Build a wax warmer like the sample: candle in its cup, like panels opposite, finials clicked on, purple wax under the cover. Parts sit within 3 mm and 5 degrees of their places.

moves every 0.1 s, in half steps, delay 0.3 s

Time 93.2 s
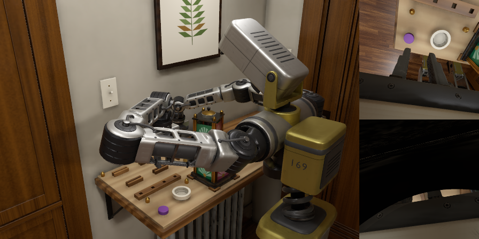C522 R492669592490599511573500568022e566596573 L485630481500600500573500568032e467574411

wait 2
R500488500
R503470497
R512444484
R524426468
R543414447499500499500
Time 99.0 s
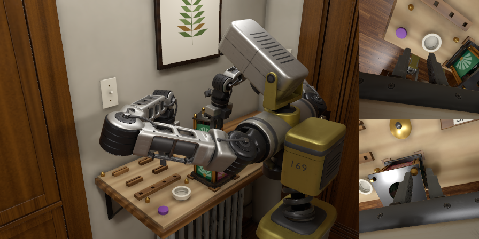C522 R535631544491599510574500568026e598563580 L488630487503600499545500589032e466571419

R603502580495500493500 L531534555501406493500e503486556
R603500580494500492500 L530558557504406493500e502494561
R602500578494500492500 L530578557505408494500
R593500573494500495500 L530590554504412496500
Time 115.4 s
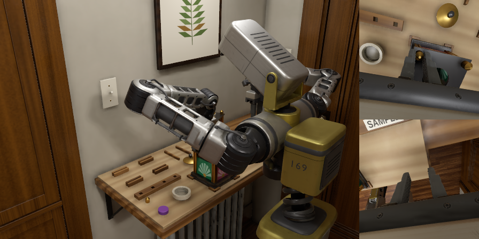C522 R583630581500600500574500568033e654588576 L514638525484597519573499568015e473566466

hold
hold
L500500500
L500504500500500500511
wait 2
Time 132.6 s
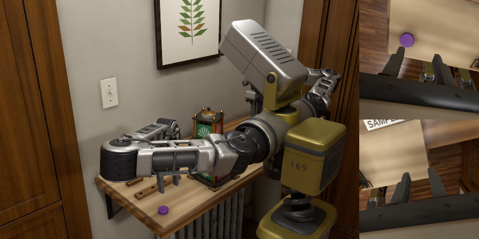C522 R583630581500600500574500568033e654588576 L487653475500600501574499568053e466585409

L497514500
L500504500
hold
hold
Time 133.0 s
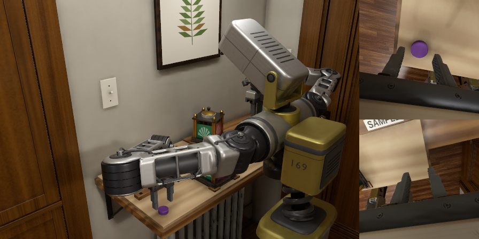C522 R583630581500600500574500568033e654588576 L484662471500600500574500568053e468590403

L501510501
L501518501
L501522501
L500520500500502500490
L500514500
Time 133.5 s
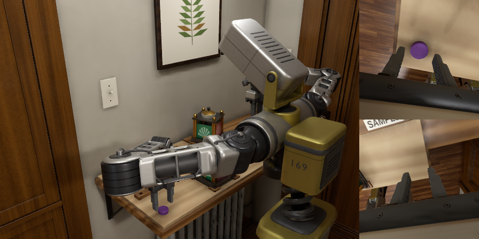C522 R583630581500600500574500568033e654587576 L484664472499600500574500568053e468590403

L500508500
hold
hold
L500500500500498500491
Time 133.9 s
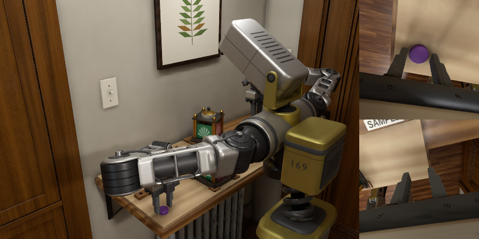C522 R583630581500600500574500568033e654587576 L484668472500600500574500567043e467592405

hold
L500500500500500500500
hold
hold
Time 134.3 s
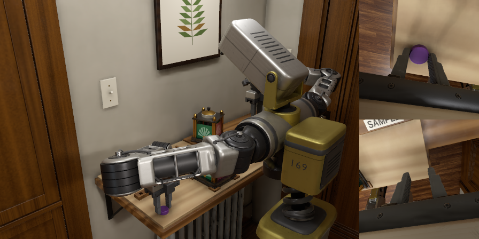C522 R583630581500600500574500568033e654587576 L484668472500600500574500568035e467592405

L501486501
L503466506
L515440519
L532420537
L552408558e480440573
L567404574
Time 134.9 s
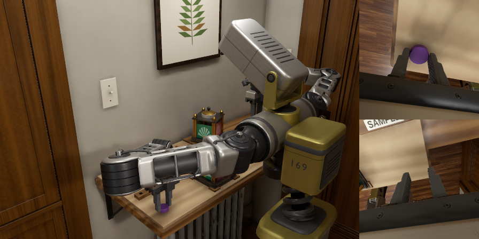C522 R583630581500600500574500568033e654587576 L484664472500600500574500567035e467591404

L575404584
L578412587
L578434590e518438627
L578458590e527450622
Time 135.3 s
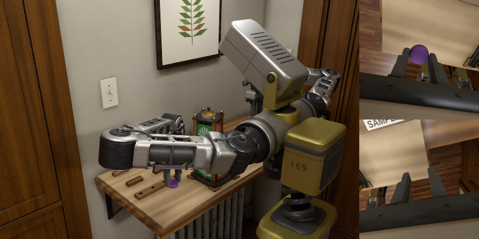C522 R583630581500600500574500568033e654588576 L494646484499600500574500567035e464580419

L578482590e534466620
L577494588501500499500e541480615
L574502583e546486604
L566504576
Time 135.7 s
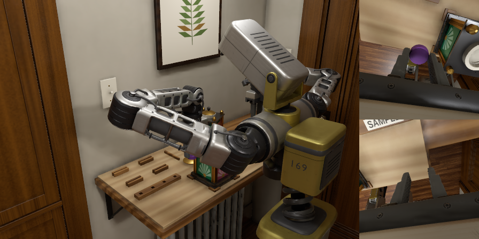C522 R583630581500600500574500568033e654588576 L511631502499600500574501567035e467566447

L548508554501500499500
L527512533
L511510515
L505504507
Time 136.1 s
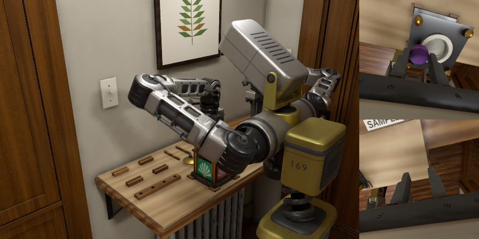C522 R583630581500600500574500568033e654588576 L527630520499600500574501567035e477563470

hold
hold
hold
L499504501
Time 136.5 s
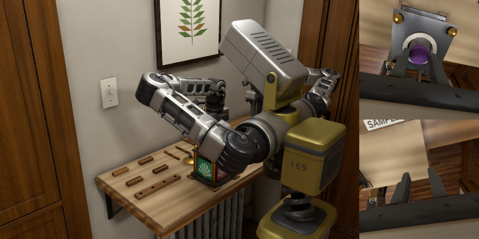C522 R583630581500600500574500568033e654588576 L531632524500600500574500568035e480564475

L497508503
L497510503
L497512500
L500512500
L501510499
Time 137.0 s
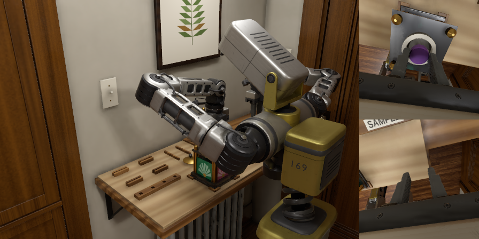C522 R583630581500600500574500568033e654588576 L531633525500600500574500567035e480564475

L500508500
L500506500
hold
hold
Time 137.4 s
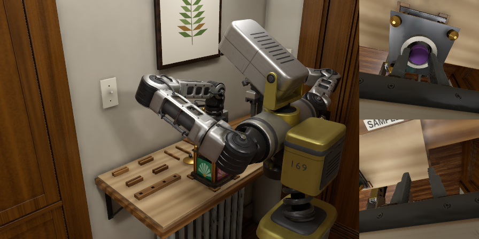C522 R583630581500600500574500568033e654588576 L531635525500600500574500568035e480565476

hold
L500500500500500500508
hold
hold
hold
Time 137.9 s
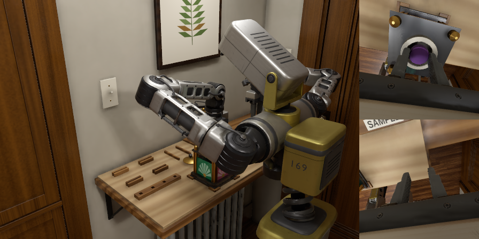C522 R583630581500600500574500568033e654588576 L531636525500600500574500567035e480566476

R496500499 L499494499
R483500495 L499480499
R463500488 L491470492
R435500479 L473472476
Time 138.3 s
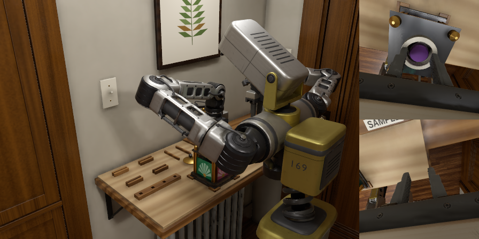C522 R583630581500600500574500568033e654588576 L531636525500600500574500567043e480566476

R412498472e418446531 L452482454500500500497e469490439
R399498465e401442529 L429492433e456498412
R396498466e391448523 L417498419e451510391
R392500464e386458516 L412500415e454520381
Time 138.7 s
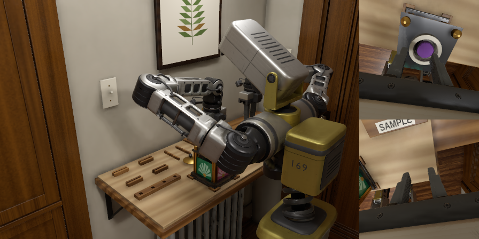C522 R573630578500600500574500568033e647583580 L527630521500600500574500567043e478564472

R391504466 L411500414499500501500e465526374
R393512466 L411500414e477532371
R393524466501500501500 L412498415e489536375
R393544466 L415498421e498540377
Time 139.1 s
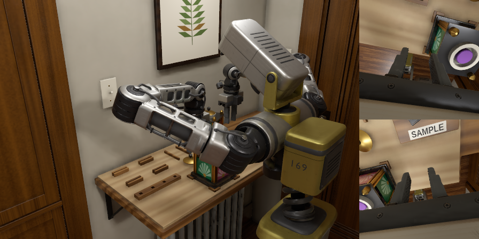C522 R550630570500600500573500568033e624572585 L509630504500600501574499567040e468565450

R395564467 L426500430e508538399
R398576470 L448500450
R411578473 L469500472
R438576482 L485500489
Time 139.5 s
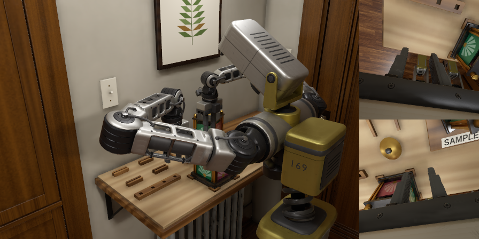C522 R527637563500600500574500568033e598570584 L491630487500600501574499567040e465573422

R463564491
R483544498
R496526502
hold
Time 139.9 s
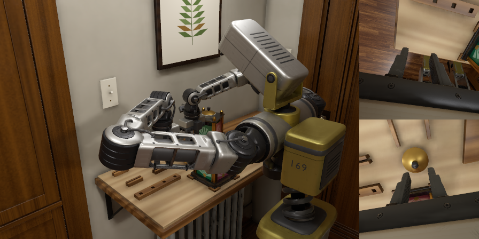C522 R510653557500600500574500568033e578578579 L485630481500600500574500567040e466578411

hold
hold
R501510499
R501522496
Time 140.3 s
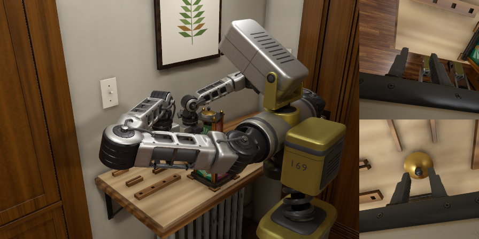C522 R509658557500600500574500568033e575582578 L485630481499600500574500567040e466578412

R501526496
R499524499501502499490
R500518500
R500510500500500500500
hold
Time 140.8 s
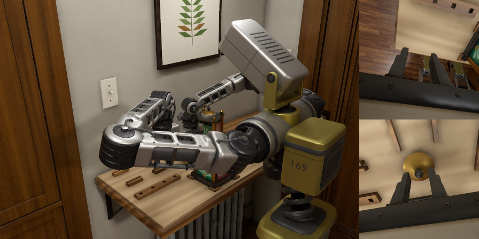C522 R509662556500600500573500568033e575584578 L485630481500600500574500567040e466578412

hold
R500500500500500500488
hold
hold
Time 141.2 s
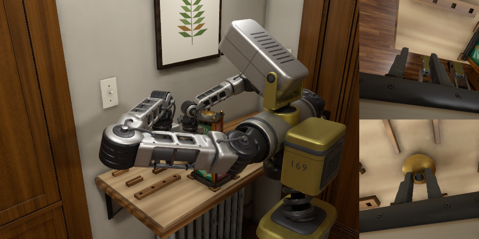C522 R509664556500600500574500567023e574585578 L485630481499600500574500567040e466578412

hold
R500484500500500500495
R500466500
R500436500e510462498
R501414499e514452496
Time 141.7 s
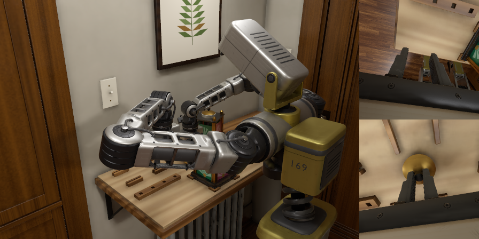C522 R509664556500600500574500567015e574585578 L485630481499600500574500567040e466578412

R503402494e515450495
R509402487e517452493
R524402465e522446493
R541408440e526446492
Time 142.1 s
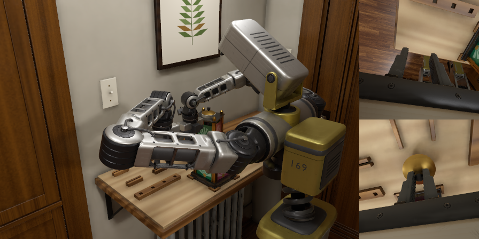C522 R509652556500600501574500567015e576578578 L485630481500600500574500567040e466578412

R554430419e526452492 L501500499
R562456408499500499500e522460490
R563480406e514466488
R559498413
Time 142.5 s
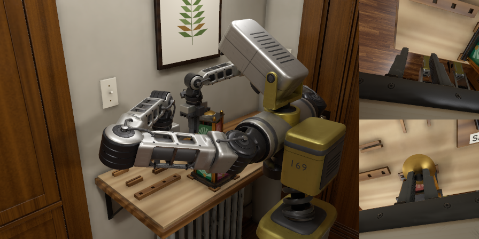C522 R514631549500600501574500567015e581567576 L485630481500600500574500567040e466578412

R544510437
R525514461
R512512481
R505506491
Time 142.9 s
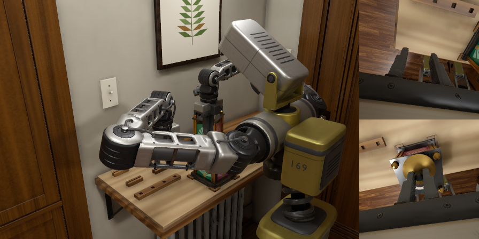C522 R528625530500600501574499567015e584559574 L485630481500600500574500567040e466578412

hold
hold
hold
R499504499
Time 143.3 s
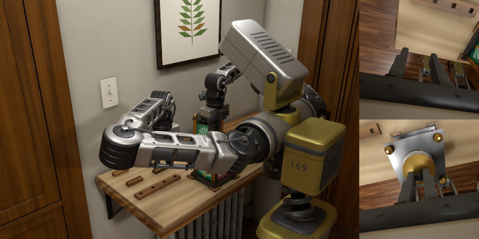C522 R531628525500600500574500567015e583559573 L485630481500600500574500567040e466578412

R497508500
R497510500
R499510501
R500510500
R500510500
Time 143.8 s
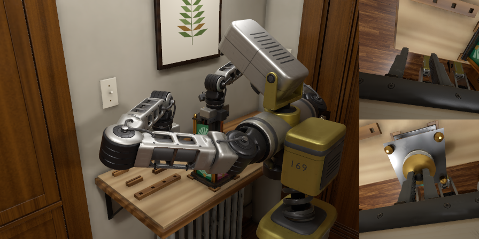C522 R531628524500600500574500567015e582560573 L485630481499600500574500567040e466578412

R500510500
R500508500
hold
hold
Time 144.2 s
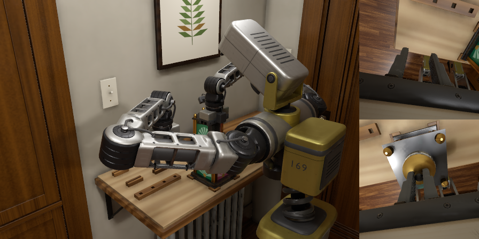C522 R531631524500600500574500567015e582561573 L485630481499600500574500567040e466578412

R500500500
hold
hold
hold
R500500500500500500511
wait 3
R500496500
